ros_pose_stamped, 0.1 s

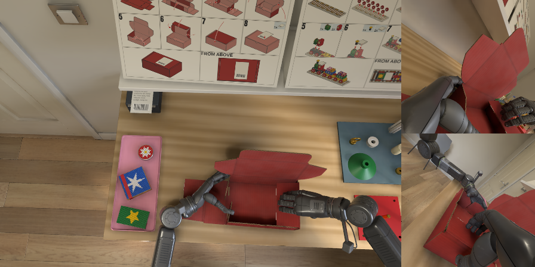R 539 -66 71, 11 24 -96, -4 97 24, 58, tips 15 11 125, 21 84 125, 4 83 125, -12 82 122, -27 81 111. L 565 130 61, 4 -99 -10, -100 -4 -2, 96, tips 30 20 118, 21 -114 119, 4 -113 121, -12 -108 121, -28 -106 101. Base. Camera 369 202 1163, 33 6 -94, 16 -99 -1
right_pose: {position: {x: 0.5393, y: -0.0661, z: 0.0705}, orientation: {x: -0.013, y: 0.991, z: 0.120, w: 0.058}}
right_gripper: {position: 0.0578}
right_thumb: {thumb_x: 0.0154, thumb_y: 0.0107, thumb_z: 0.1246}
right_index: {index_x: 0.0207, index_y: 0.0838, index_z: 0.1252}
right_middle: {middle_x: 0.0038, middle_y: 0.0833, middle_z: 0.1249}
right_ring: {ring_x: -0.0120, ring_y: 0.0825, ring_z: 0.1218}
right_little: {little_x: -0.0265, little_y: 0.0815, little_z: 0.1112}
left_pose: {position: {x: 0.5647, y: 0.1298, z: 0.0610}, orientation: {x: 0.528, y: -0.519, z: 0.489, w: 0.461}}
left_gripper: {position: 0.0960}
left_thumb: {thumb_x: 0.0303, thumb_y: 0.0204, thumb_z: 0.1180}
left_index: {index_x: 0.0209, index_y: -0.1141, index_z: 0.1193}
left_middle: {middle_x: 0.0039, middle_y: -0.1134, middle_z: 0.1212}
left_ring: {ring_x: -0.0122, ring_y: -0.1084, ring_z: 0.1206}
left_little: {little_x: -0.0283, little_y: -0.1059, little_z: 0.1013}
base: {forward: 0.0000, left: 0.0000, turn_left: 0.000}

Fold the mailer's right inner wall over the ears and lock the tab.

right_pose: {position: {x: 0.5423, y: -0.0642, z: 0.0613}, orientation: {x: -0.016, y: 0.994, z: 0.096, w: 0.043}}
right_gripper: {position: 0.0292}
right_thumb: {thumb_x: 0.0164, thumb_y: 0.0332, thumb_z: 0.1211}
right_index: {index_x: 0.0207, index_y: 0.0710, index_z: 0.1242}
right_middle: {middle_x: 0.0039, middle_y: 0.0770, middle_z: 0.1239}
right_ring: {ring_x: -0.0120, ring_y: 0.0783, ring_z: 0.1218}
right_little: {little_x: -0.0278, little_y: 0.0802, little_z: 0.1089}
left_pose: {position: {x: 0.5637, y: 0.1289, z: 0.0559}, orientation: {x: 0.525, y: -0.526, z: 0.491, w: 0.455}}
left_thumb: {thumb_x: 0.0150, thumb_y: 0.0216, thumb_z: 0.1173}
left_index: {index_x: 0.0213, index_y: -0.1133, index_z: 0.1196}
left_middle: {middle_x: 0.0038, middle_y: -0.1133, middle_z: 0.1213}
left_ring: {ring_x: -0.0123, ring_y: -0.1085, ring_z: 0.1206}
left_little: {little_x: -0.0283, little_y: -0.1059, little_z: 0.1015}
base: {forward: 0.0000, left: 0.0001, turn_left: 0.000}
